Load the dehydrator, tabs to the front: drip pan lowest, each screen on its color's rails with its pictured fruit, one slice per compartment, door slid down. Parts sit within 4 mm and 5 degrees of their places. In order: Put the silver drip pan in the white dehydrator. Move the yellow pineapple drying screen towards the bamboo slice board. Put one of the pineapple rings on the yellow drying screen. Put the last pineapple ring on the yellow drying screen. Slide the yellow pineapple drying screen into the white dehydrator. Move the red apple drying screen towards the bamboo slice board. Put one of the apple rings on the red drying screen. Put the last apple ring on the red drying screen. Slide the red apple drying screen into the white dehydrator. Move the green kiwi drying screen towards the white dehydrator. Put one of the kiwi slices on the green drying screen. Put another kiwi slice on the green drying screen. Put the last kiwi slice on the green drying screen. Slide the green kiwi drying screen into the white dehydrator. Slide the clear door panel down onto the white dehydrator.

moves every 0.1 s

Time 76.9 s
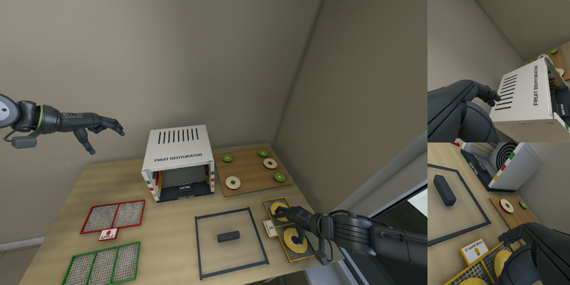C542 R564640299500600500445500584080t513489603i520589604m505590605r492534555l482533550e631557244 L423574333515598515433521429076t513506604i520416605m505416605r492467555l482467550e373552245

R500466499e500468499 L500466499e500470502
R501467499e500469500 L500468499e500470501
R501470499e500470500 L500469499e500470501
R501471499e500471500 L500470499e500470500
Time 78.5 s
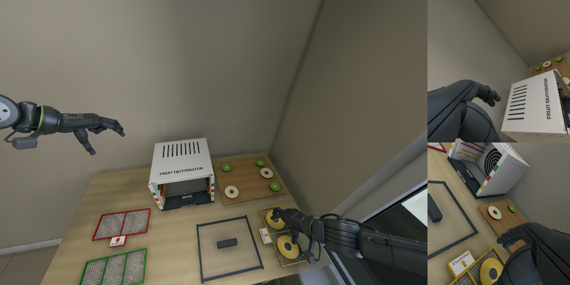C542 R562647301500600499454500589078t513494604i520584605m505585605r492534555l482533550e630565245 L423574334515598515433521429076t513506604i520416605m505416605r492467555l482467550e373552245

R481548508501522499500t500512502i500493501m500493500r500500498l501500499
R481547508501522500500t499500500i501500500m500499500r499500500l501500500
R484539506501518500500i500501500r500500501
R488529504500514500500r500500501l500500501
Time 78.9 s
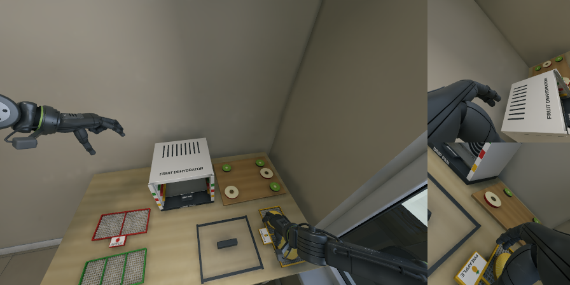C542 R556662303500600500476500597074t512496605i520583606m505583605r492534555l482533550e624586247 L423574333515598515433521429076t513506604i520416605m505416605r492467555l482467550e373552244

R493517502
R497508500500504500500t500499500
L501499499
hold
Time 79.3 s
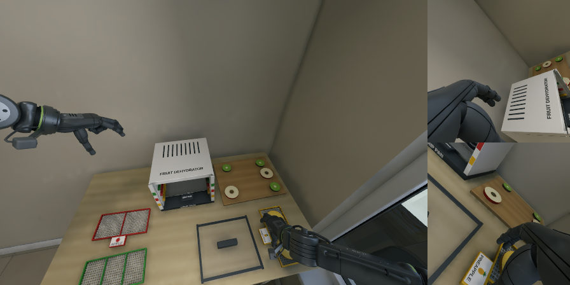C542 R555665304500600500481500598076t512495605i520583606m505584605r492534555l482533550e621592247 L423574333515598515433521429076t513506604i520416605m505416605r492467555l482467550e373552245

hold
hold
R498508499
R497517499
R498523499
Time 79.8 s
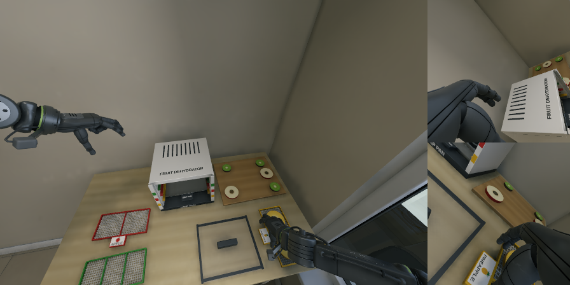C542 R554667304500600500481500598076t512495605i520583606m505584605r492534555l482533550e620594247 L423574333515598515433521429076t513506604i520416605m505416605r492467555l482467550e373552245

R500523499500501500500
R502521499
R503518499
R503512499
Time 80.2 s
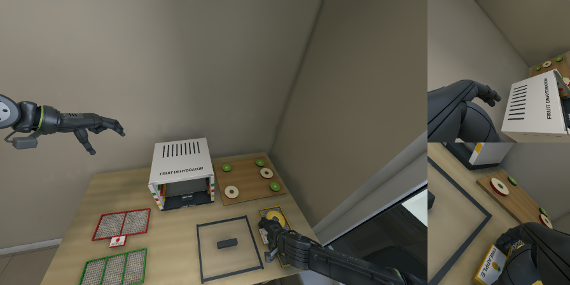C542 R554675304500600500482500598076t512495605i520583606m505584605r492534555l482533550e617598246 L423574333515598515433521429076t513506604i520416605m505416605r492467555l482467550e373552245

R502506499
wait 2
Rt500502500i500498500m500497500
Rt500504500i500496500m500495500
Ri500496500
Rt500503500i500496500m500494501
Rt500503500i500496500m500494501
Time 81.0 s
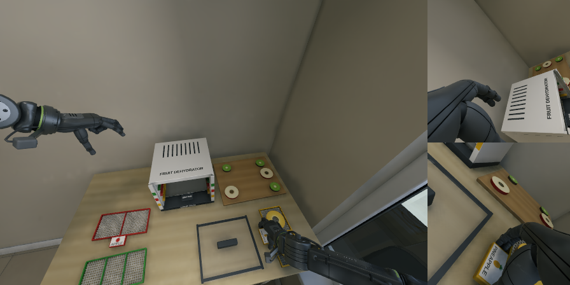C542 R555676304500600500482500598068t512499605i520578606m505580605r492534555l482533550e617598246 L423574334515598515433521429076t513506604i520416605m505416605r492467555l482467550e373552245

Rt500504500i500496500m500495500
Ri500496500m500495500
Rt500503500i500496500m500495500
Rt500503500i500496500m500495500
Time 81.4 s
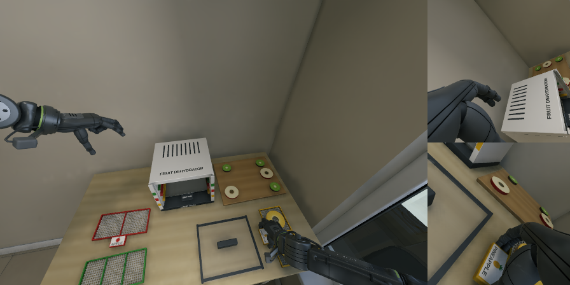C542 R555676304500600500482500598060t512503605i519574606m505577605r492534555l482533550e617598246 L423574333515598515433521429076t513506604i520416605m505416605r492467555l482467550e373552245

Rt500503500i500496500m500495500
Rt500500499i500501500m500495500
Rt500498500m500495500
hold
Rt500508500i500497500m500497500
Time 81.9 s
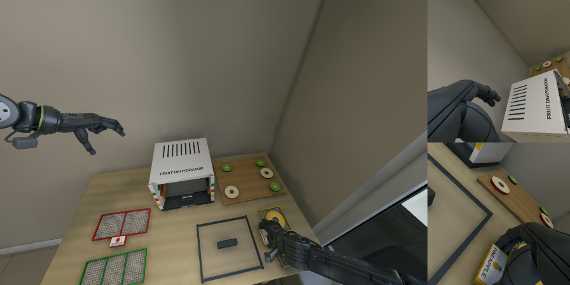C542 R555676304500600500482500598058t512502605i520573606m505572605r492534555l482533550e617598246 L423574333515598515433521429076t513506604i520416605m505416605r492467555l482467550e373552245

Rt501522499i500491500m500492499r500500498l500500498
Rt502533495i499484499m500486497
Rt502534493i499484498m500483496r500500497l501500498
Ri499482498m500481496l501501498
Rt502533493r500500498
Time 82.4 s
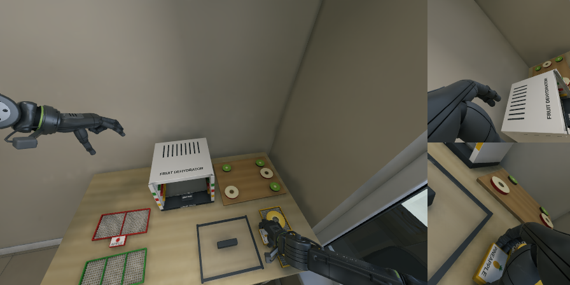C542 R555676304500600500482500598052t513507605i520571606m505571605r492534552l483533547e617598246 L423574334515598515433521429076t513506604i520416605m505416605r492467555l482467550e373552245

Rr500500498l500500498
Rr500500498l500500498
hold
Rr500500498l500500498
R500499499501500497500
R499497499502500492500
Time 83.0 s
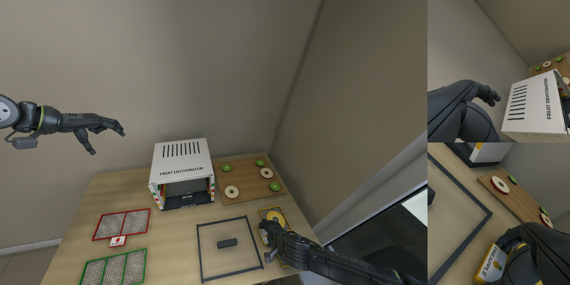C542 R555676304502600501482500598052t513507605i520571606m505571605r492534549l482533544e617598246 L423574333515598515433521429076t513506604i520416605m505416605r492467555l482467550e373552245

R498495499502500487500r500501499l500501499
R498493499503500484500
R498489499503499484500
R498484499503499486500r499501499l500501499
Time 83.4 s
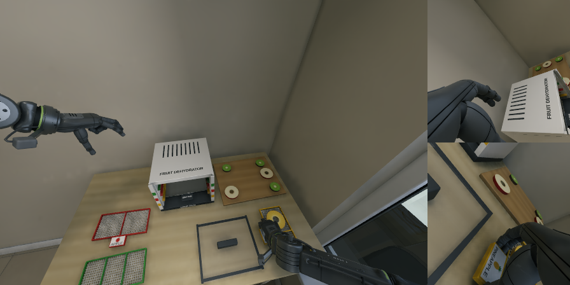C542 R555674304516599503482500598052t513507605i520571606m505571606r492534548l482534543e614602246 L423574333515598515433521429076t513506604i520416605m505416605r492467555l482467550e373552245

R499480499502500489500
R499479499
R500482499
Rr500501499e503496505
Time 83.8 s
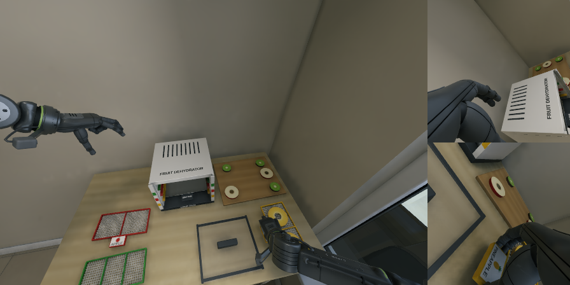C542 R554668304525597505482500598052t513507605i520571606m506571606r491535547l482535543e614602247 L423574333515598515433521429076t513506604i520416605m505416605r492467555l482467550e373552245

hold
hold
hold
hold
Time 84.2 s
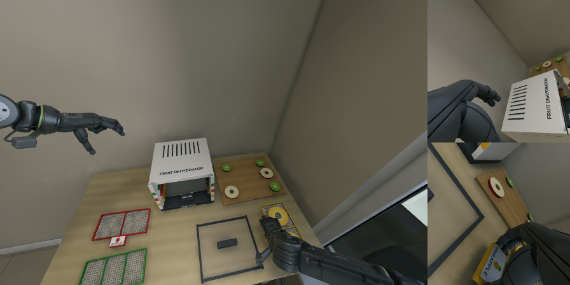C542 R554667304525597505482500598052t513507605i520571606m506571606r491536547l482535543e614601248 L423574333515598515433521429076t513506604i520416605m505416605r492467555l482467550e373552245

R493498494500495500500
R485497489500490500500
R475496483499484501500
R469496478499480501500
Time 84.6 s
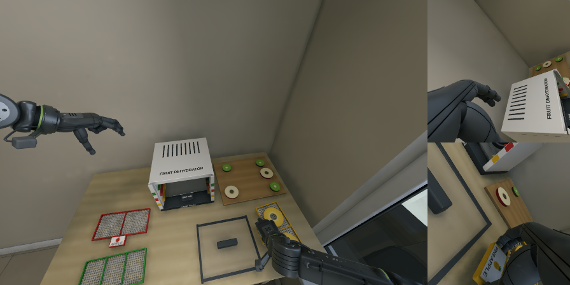C542 R549666300524597507470500595052t513507605i520571606m506571606r491536547l482535542e614602248 L423574333515598515433521429076t513506604i520416605m505416605r492467555l482467550e373552245

R464495476499478501500
R463495474499477501500
R462495475499476502500
R463495475499476502500
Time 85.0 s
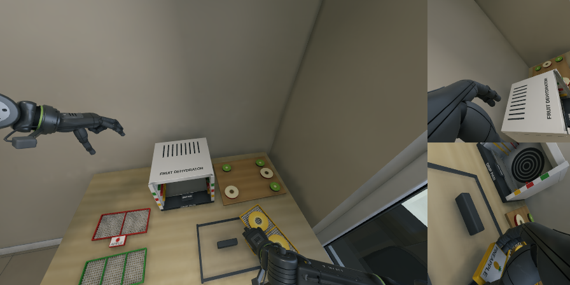C542 R537665293520597512446501584052t513507605i520571606m506571606r491536547l482535542e612604248 L423574333515598515433521429076t513506604i520416605m505416605r492467555l482467550e373552245

R462495478499476502500
R462495481499476502500e489507512
R461496485499476501500e487508517
R461496490499476501500
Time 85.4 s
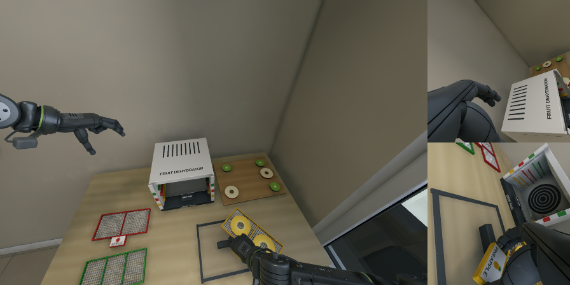C542 R525664287515598515427500569052t513507605i520571606m506571606r491536547l482535542e609607251 L423574334515598515433521429076t513506604i520416605m505416605r492467555l482467550e373552245

R460496495499476500500
R459495499499476501500
R458495503500476501500
R458495506500476500500
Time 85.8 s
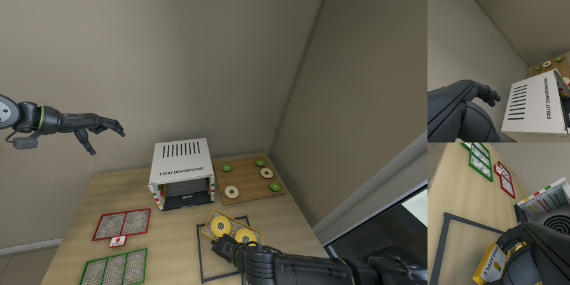C542 R510663287509598518410501543052t513507605i520571606m506571606r491536547l482535542e602610259 L423574333515598515433521429076t513506604i520416605m505416605r492467555l482467550e373552245

R458495508500476500500
R458495509500476500500
R458496509500476500500
R458496509500476500500e467494542
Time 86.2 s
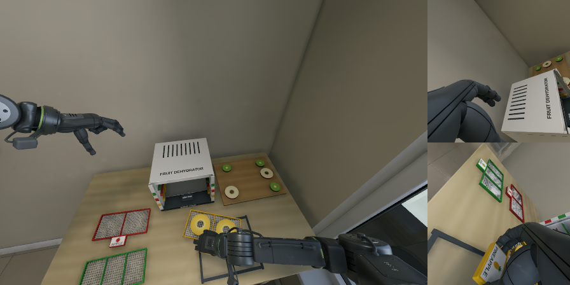C542 R497662289505598520402501520052t513507605i520571606m506571606r491536547l482535542e592612271 L423574333515598515433521429076t513506604i520416605m505416605r492467555l482467550e374552244

R458495509500476501500e465490542
R459495511500476501500
R463496516500479501500
R469497520500483500500
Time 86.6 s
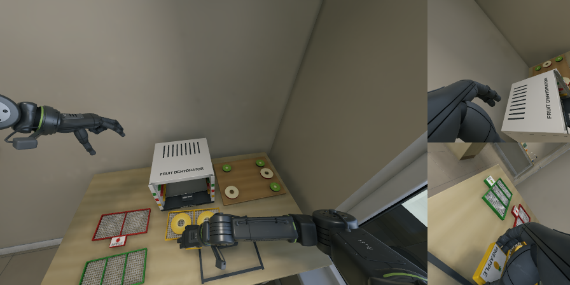C542 R482661294499598520401501490052t513507605i520571606m506571606r491536547l482535542e580608285 L423574333515598515433521429076t513506604i520416605m505416605r492467555l482467550e374552244

R479498523
R487499522501495501500
R495499515501498501500
hold
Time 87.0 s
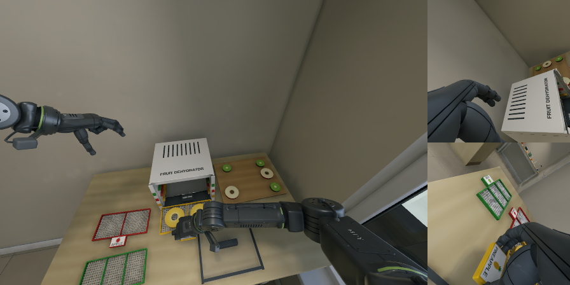C542 R477661300497598520401501483052t513507605i520571606m506571606r491536547l482535542e574605291 L423574333515598515433521429076t513506604i520416605m505416605r492467555l482467550e374552244

hold
hold
hold
hold
R501499501
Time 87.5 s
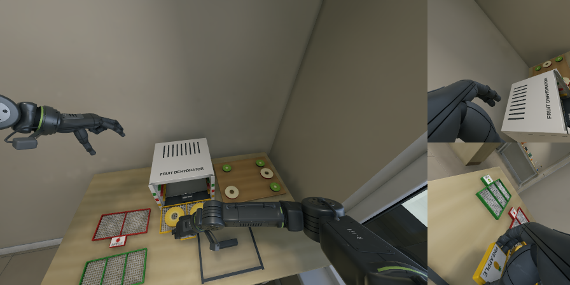C542 R477661301497598520401501483052t513507605i520571606m506571606r491536547l482535542e573604291 L423574333515598515433521429076t513506604i520416605m505416605r492467555l482467550e374552244

R501499503500500501500
R501499505
R501499506
R501499506
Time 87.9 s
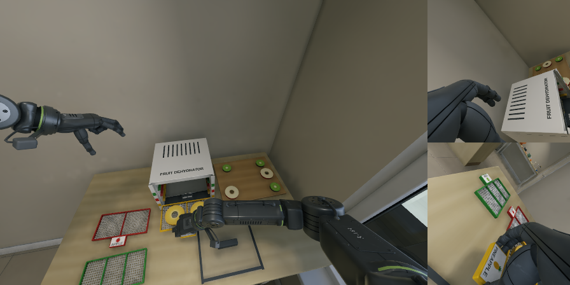C542 R477661303497598520401500483052t513507605i520571606m506571606r491536547l482535542e573604292 L423574333515598515433521429076t513506604i520416605m505416605r492467555l482467550e374552244

R500499506
R500499506
R500499505
R500499505
